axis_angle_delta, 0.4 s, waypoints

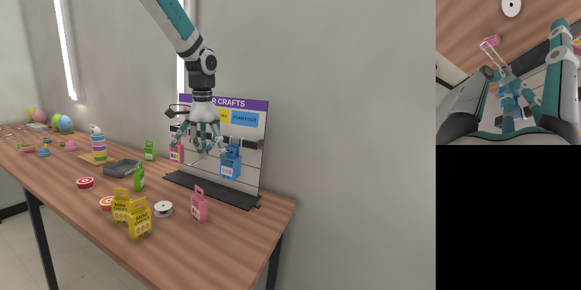R 634 -12 219, 6 0 -100, 99 16 6, 10, tips 0 -14 146, 99 -32 140, 6 10 146, -8 10 146, -89 -29 145. Base. Camera 176 -453 422, 73 61 -29, 65 -76 4

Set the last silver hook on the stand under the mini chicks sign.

position: 6.4 6.2 4.8; rotation: 0.24 -0.88 -0.41 2.3; gripper: 0.0; thumb: 0.0 2.2 -1.4; index: -0.3 0.1 0.2; middle: -0.8 -1.8 -1.2; ring: 0.8 -1.5 -1.0; little: 0.0 0.0 0.0
